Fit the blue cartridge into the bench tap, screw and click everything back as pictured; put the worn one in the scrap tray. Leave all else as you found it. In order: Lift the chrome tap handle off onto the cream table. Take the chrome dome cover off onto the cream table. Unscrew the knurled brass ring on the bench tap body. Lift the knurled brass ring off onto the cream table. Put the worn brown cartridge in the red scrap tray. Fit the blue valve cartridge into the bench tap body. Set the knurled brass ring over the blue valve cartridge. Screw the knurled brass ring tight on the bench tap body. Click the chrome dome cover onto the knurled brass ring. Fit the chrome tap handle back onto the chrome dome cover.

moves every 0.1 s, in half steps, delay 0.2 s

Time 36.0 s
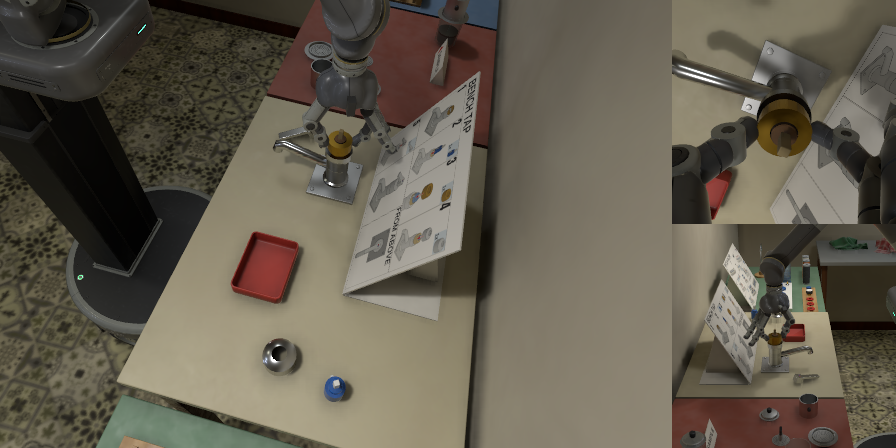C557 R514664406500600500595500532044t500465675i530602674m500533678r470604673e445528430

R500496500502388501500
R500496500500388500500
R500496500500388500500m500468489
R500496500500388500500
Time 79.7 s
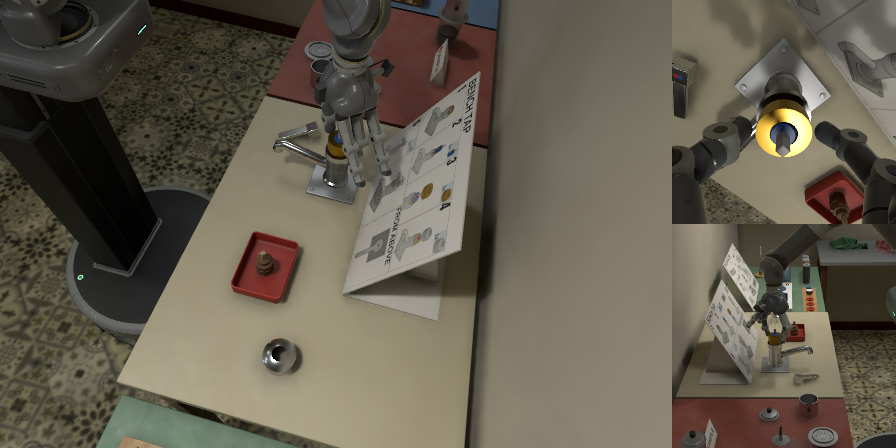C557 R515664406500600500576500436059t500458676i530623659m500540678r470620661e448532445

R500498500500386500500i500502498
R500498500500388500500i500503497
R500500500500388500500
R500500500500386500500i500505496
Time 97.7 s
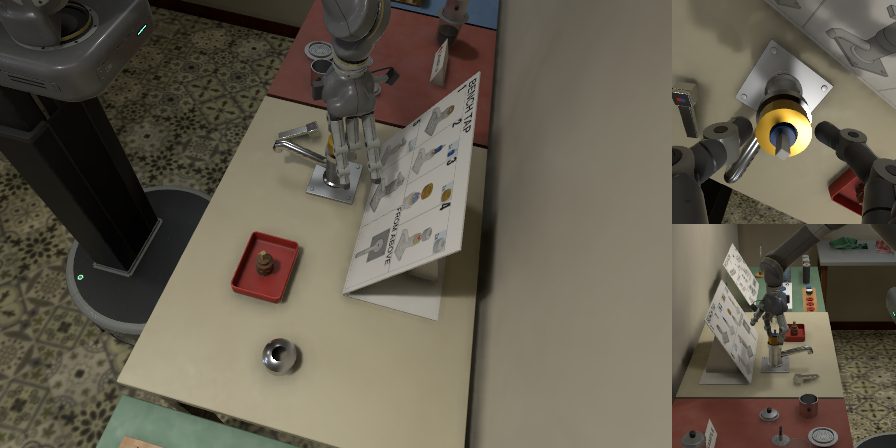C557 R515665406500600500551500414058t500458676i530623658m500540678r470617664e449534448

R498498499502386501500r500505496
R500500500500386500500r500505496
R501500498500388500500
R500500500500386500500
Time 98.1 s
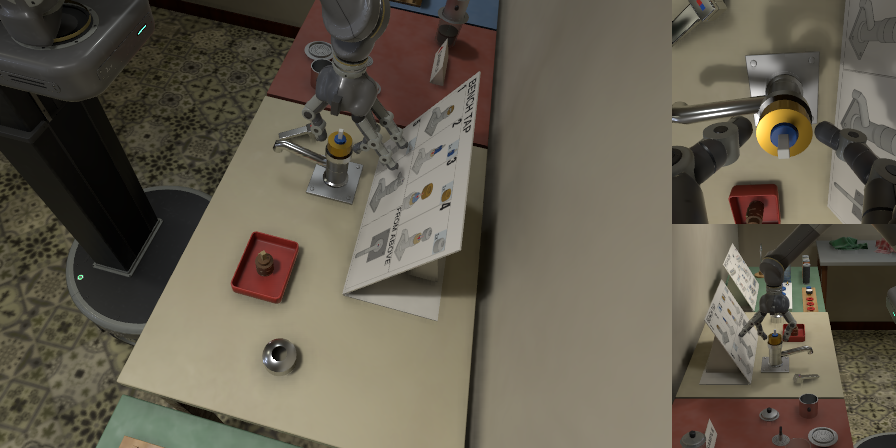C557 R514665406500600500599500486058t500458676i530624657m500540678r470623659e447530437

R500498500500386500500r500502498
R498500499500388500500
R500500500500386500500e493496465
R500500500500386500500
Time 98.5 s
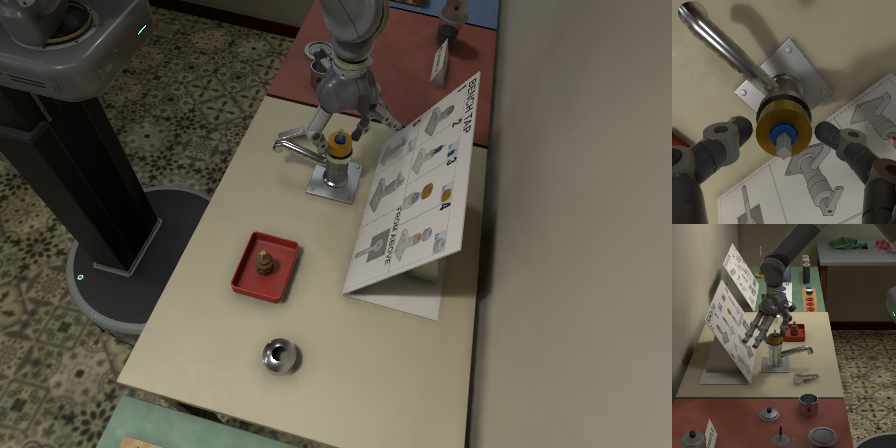C557 R514665406500600500573500568058t500458676i530624657m500540678r470623659e445528427

R500500500500386500500
R501500498500386500500
R501500498500388500500t500504500m500496500r500502498
R500500500500398500500t500506500m500494500
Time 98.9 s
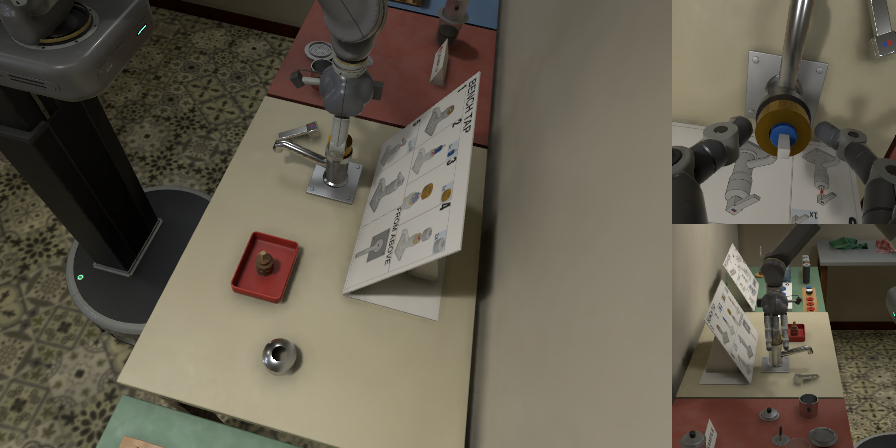C557 R514665406500600500481500598058t500458676i530624657m500540678r470623659e444527419

R500500500500416500500t500507499i500498502m500490498r500501499
R500500500500452500500t500502500i500501500m500498500r500502498e498502491
Rt500504500m500501500
Rt500508498i500498502m500487497r500501499
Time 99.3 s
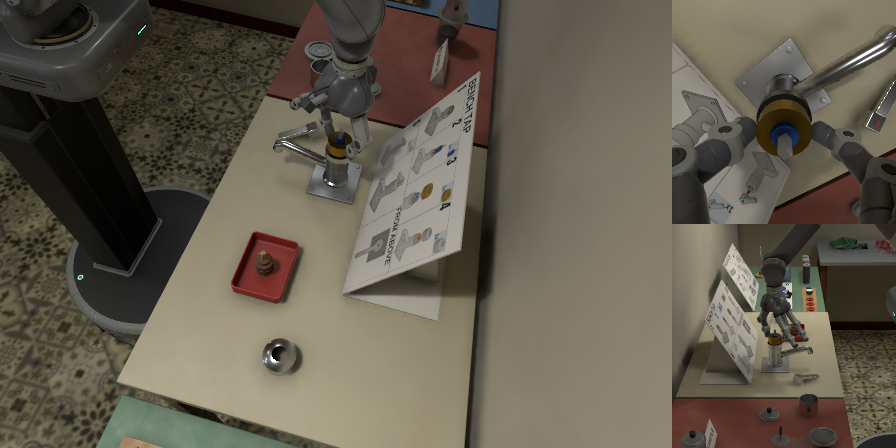C557 R514665406500600500435500576049t500463675i530625657m500535678r470622660e443528413

Rt500518495i500494505m500471491r500498501
R500500500500500500500t500526492i500492507m500459484r500494504
Rt500525492i500492507m500461484r500493505
R500498500500508500500t500526492i500492506r500495504
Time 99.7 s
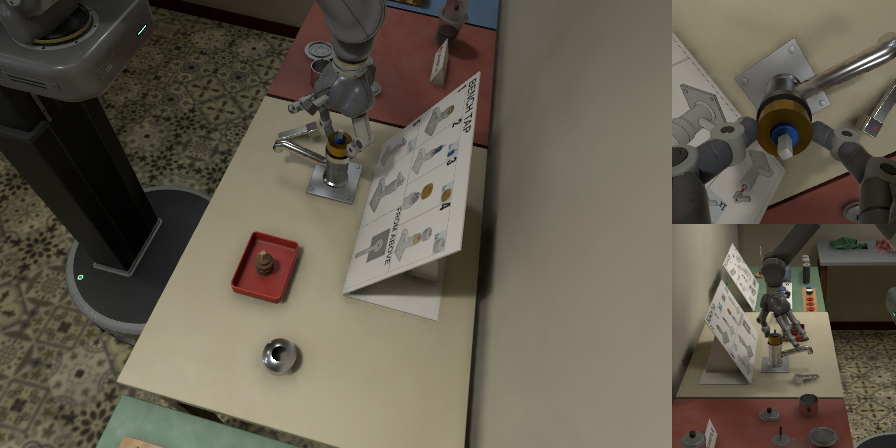C557 R514665406500600500435500576044t500465675i530619662m500532677r470613666e443528414

R500498500500548500500t500525492i500492506m500462485r500498501
R500500500500590500500t500524492i500493505m500464486
R500500500500608500500t500523493i500494504m500464487r500500499
R500498500500614500500i500498501m500465487
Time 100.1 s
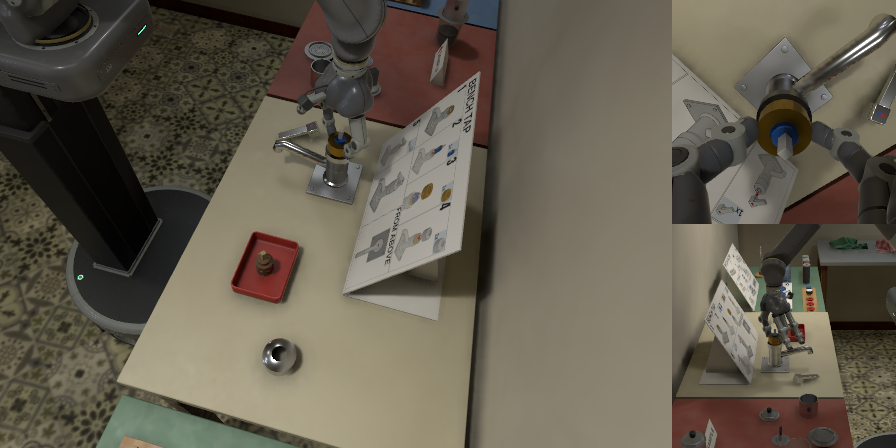C557 R514665406500600500477500597044t500466675i530609669m500532677r470605672e443528417

R500500500500614500500t500522493i500498501r500504497
R500500500500614500500i500497501r500505497e508502544
R500500500500616500500i500496502
R500500500500614500500i500495503
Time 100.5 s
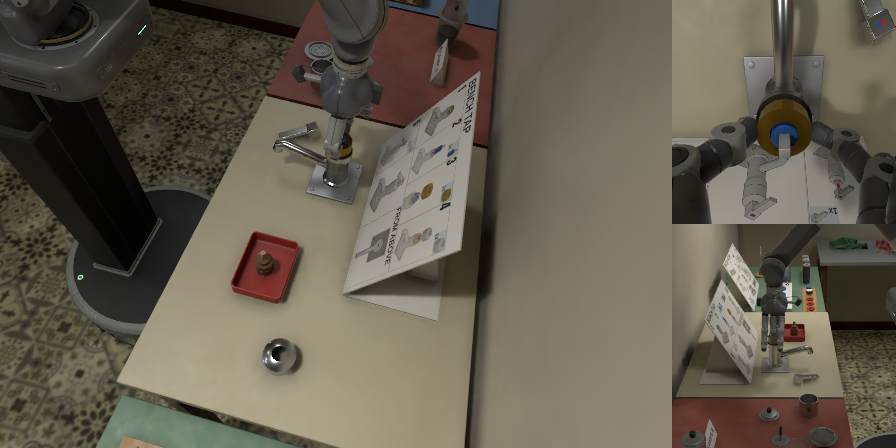C557 R514665406500600500561500579044t500466675i530605672m500532677r470604673e445528425

R500500500500614500500i500494503
R500500500500614500500
R500500500500614500500e509510548
R500500500500614500500i500497501m500466488
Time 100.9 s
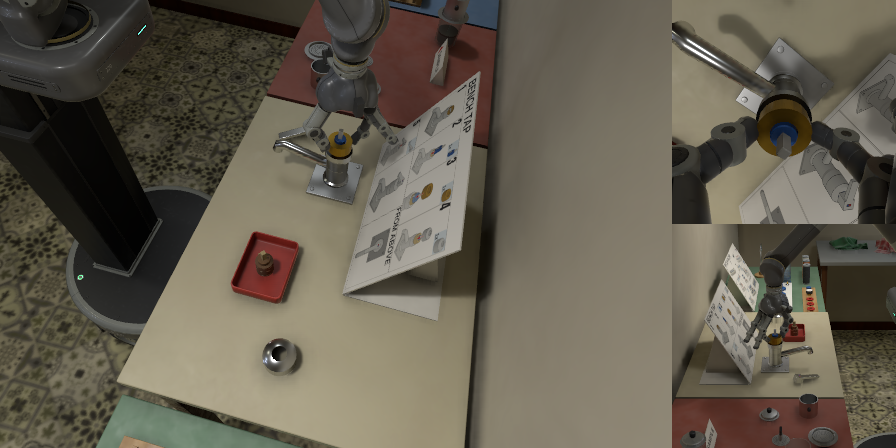C557 R514665406500600500599500513044t500466675i530599675m500532677r470608671e447529434

R500500500500614500500
R500500500500614500500i500497501
R500500500500616500500
R500500500499614502500
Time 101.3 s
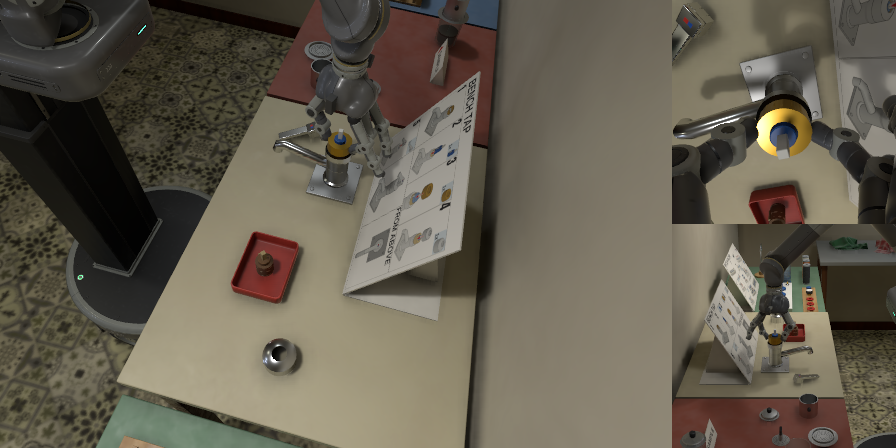C557 R514665406500600500572500431044t500466675i530596676m500532677r470608670e449532444

R500500500499614502500e513528556
R500500500500614500500
R500500500500614500500
R500500500500612500500
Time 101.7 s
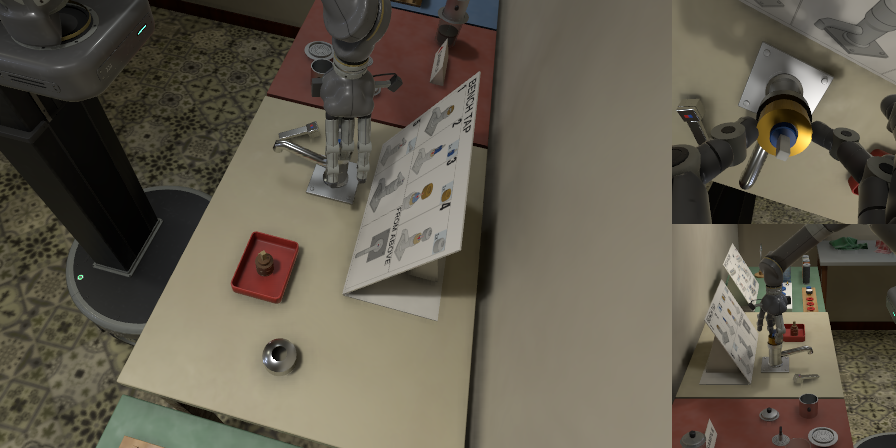C557 R514665406500600500480500402044t500466675i530595676m500532677r470608670e451538456

R500500500500594500500
R500500500500574500500
R500498500500564500500e507530533
R500498500500562500500
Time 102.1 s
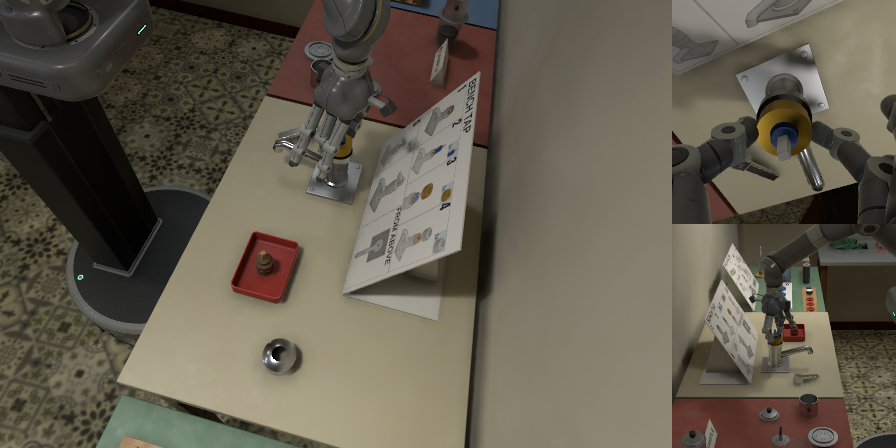C557 R514665406500600500423500437044t500466675i530595676m500532677r470608670e453545465

R500500500500562500500
R500500500500560500500t500521494m500466488
R500498500500538500500
R500498500500514500500
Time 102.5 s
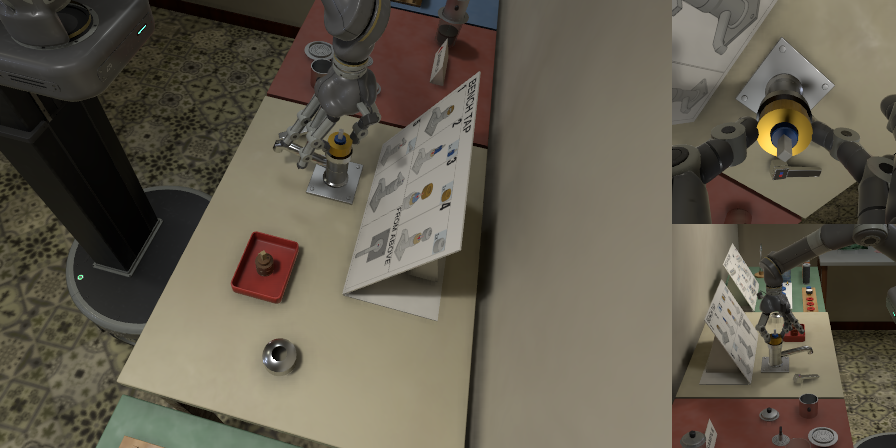C557 R514665406500600500404500473044t500466675i530595676m500533677r470608670e455551471

hold
R500500500500500500500
hold
hold
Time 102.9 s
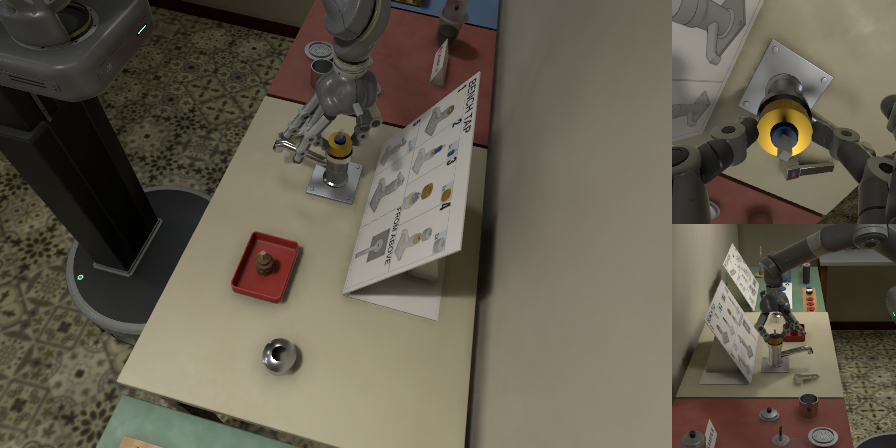C557 R514665406500600500403500476044t500466675i530595676m500533678r470608670e455552471

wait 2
R500498500500500500500t500514496m500477493
R500496500500498500500t500503499m500494499
Rt500499500m500501500
Rt500498500m500502500
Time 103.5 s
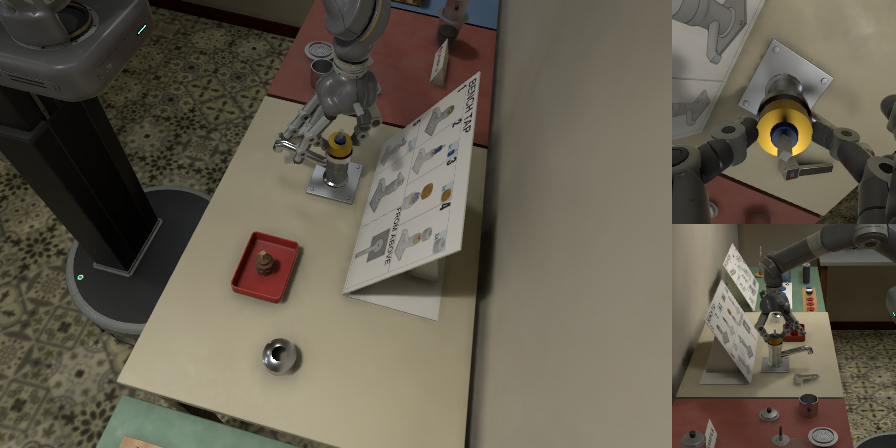C557 R515665406500600500403500475044t500465675i530595676m500533678r470608670e455552471

Rt500497500m500503500
R498494499t500495500i500504498m500505500r500502499
R498478499t500492500i500515492m500507500r500508494
R498460499i500520489r500507495
